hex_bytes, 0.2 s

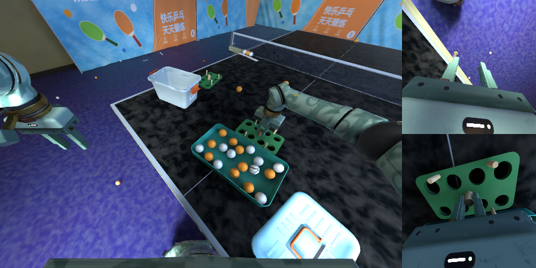R 293 496 430, 0 100 0, 75 0 -66, 19. L -367 318 227, 0 100 0, -100 0 0, 46. Base. Head 0 50. Camera 1300, 0 77 64, 100 0 0

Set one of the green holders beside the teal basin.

7FE808856800800800FFF80080080080080080094C800800800800800
